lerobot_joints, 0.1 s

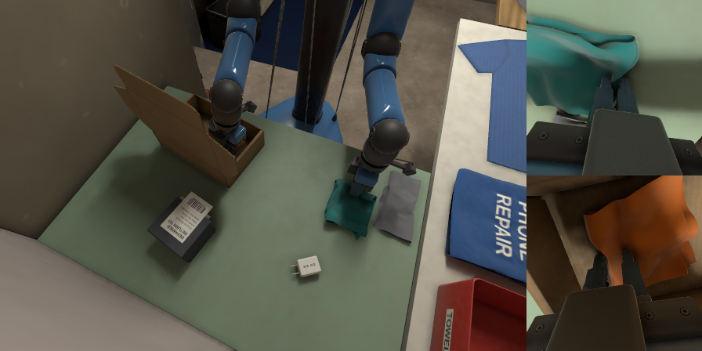R joints -21 31 64 -7 -93 28, 602 -45 34, 8 -10 -99, -14 -99 9, 22. L joints 16 18 83 2 -94 -104, 550 345 16, 11 0 -99, -99 -4 -11, 9. Torso joints 688. Base. Camera 944 262 702, -41 -23 -88, -44 90 -2
{"right_j1.pos": -21.0, "right_j2.pos": 31.5, "right_j3.pos": 64.0, "right_j4.pos": -7.2, "right_j5.pos": -93.4, "right_j6.pos": 28.1, "right_grip.pos": 23, "left_j1.pos": 16.2, "left_j2.pos": 17.5, "left_j3.pos": 82.9, "left_j4.pos": 1.6, "left_j5.pos": -94.3, "left_j6.pos": -103.8, "left_grip.pos": 10, "t1.pos": 688.0, "forward.pos": 0.0, "left.pos": 0.0, "turn_left.pos": 0.0}

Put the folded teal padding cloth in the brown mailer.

{"right_j1.pos": -21.0, "right_j2.pos": 31.2, "right_j3.pos": 67.6, "right_j4.pos": -7.2, "right_j5.pos": -96.8, "right_j6.pos": 27.7, "right_grip.pos": 23, "left_j1.pos": 16.2, "left_j2.pos": 17.6, "left_j3.pos": 82.6, "left_j4.pos": 1.6, "left_j5.pos": -94.2, "left_j6.pos": -103.9, "left_grip.pos": 0, "t1.pos": 687.9, "forward.pos": 0.0, "left.pos": -0.2, "turn_left.pos": 0.0}
